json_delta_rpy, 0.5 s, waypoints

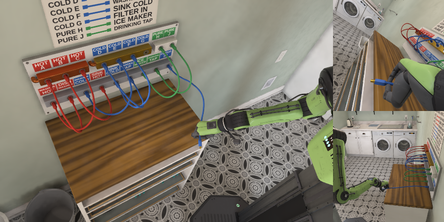R 339 -294 912, 13 -15 -98, 99 1 13, 0, tips 18 36 106, 19 53 108, 7 45 62, -10 43 56. Base. Camera 626 296 1904, -11 -59 -80, -99 1 13

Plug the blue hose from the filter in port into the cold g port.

{"arm": {"position": {"x": 28.9, "y": -10.5, "z": 98.5}, "rotation": {"roll": 15.4, "pitch": 1.9, "yaw": -26.8}, "thumb": {"thumb_x": 2.5, "thumb_y": 21.1, "thumb_z": -14.1}, "index": {"index_x": 4.6, "index_y": -19.1, "index_z": -15.2}, "middle": {"middle_x": 0.0, "middle_y": -0.5, "middle_z": 0.4}, "ring": {"ring_x": 0.0, "ring_y": -0.2, "ring_z": 0.1}}}
